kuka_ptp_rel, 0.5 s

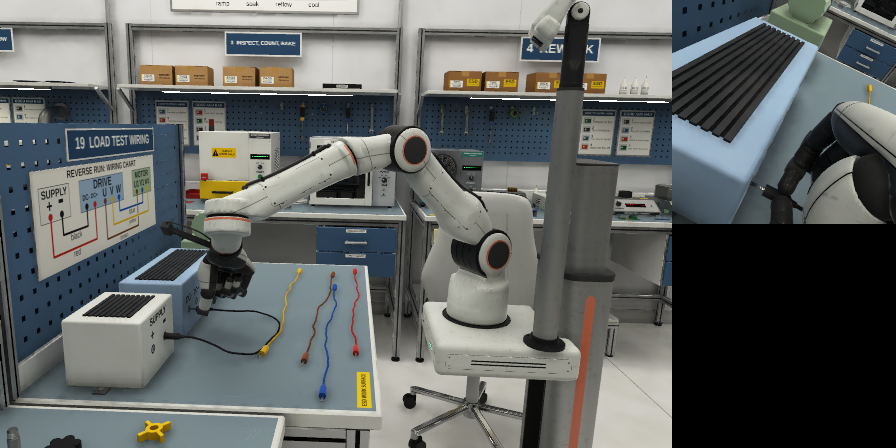R joints -31 39 75 -68 94 107, 705 195 48, 24 0 -97, 4 -100 2, 0, tips 25 52 155, 26 77 157, 9 64 89, -14 61 79, -31 59 72. Torso joints 444. Base. Camera 357 1267 467, 6 -98 -19, -100 -6 2

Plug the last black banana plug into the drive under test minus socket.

PTP_REL {A1 0.18, A2 0.96, A3 -1.55, A4 -0.15, A5 0.45, A6 -0.71}
GRIP(0.1)
